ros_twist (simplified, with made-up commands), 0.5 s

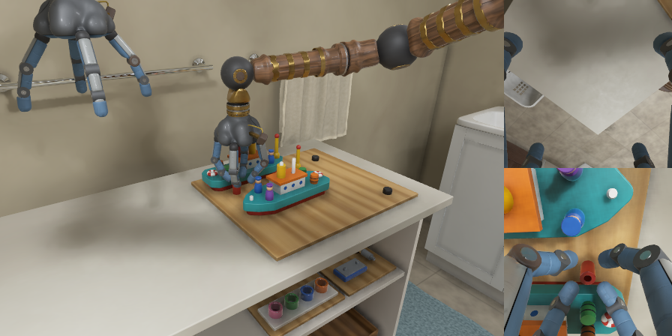R 658 69 74, 0 -1 -100, 68 73 -1, 42, tips 0 -31 179, 31 0 179, 0 31 178, -30 0 179. L 639 414 347, 0 0 -100, 0 -100 0, 195, tips 0 110 179, 110 0 179, 0 -110 179, -110 0 179. Camera -105 504 501, 77 -48 -42, -53 -85 0

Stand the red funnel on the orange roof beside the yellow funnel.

right_twist: {linear: {x: 0.001, y: 0.000, z: -0.029}, angular: {x: 0.01, y: 0.01, z: -0.01}}
right_gripper: {position: 0.042}
right_thumb: {thumb_x: 0.000, thumb_y: 0.000, thumb_z: 0.000}
right_index: {index_x: 0.000, index_y: 0.000, index_z: 0.000}
right_middle: {middle_x: 0.000, middle_y: 0.000, middle_z: 0.000}
right_ring: {ring_x: 0.000, ring_y: 0.000, ring_z: 0.000}
left_twist: {linear: {x: 0.000, y: 0.000, z: 0.000}, angular: {x: 0.00, y: 0.00, z: 0.00}}
left_gripper: {position: 0.195}
left_thumb: {thumb_x: 0.000, thumb_y: 0.000, thumb_z: 0.000}
left_index: {index_x: 0.000, index_y: 0.000, index_z: 0.000}
left_middle: {middle_x: 0.000, middle_y: 0.000, middle_z: 0.000}
left_ring: {ring_x: 0.000, ring_y: 0.000, ring_z: 0.000}
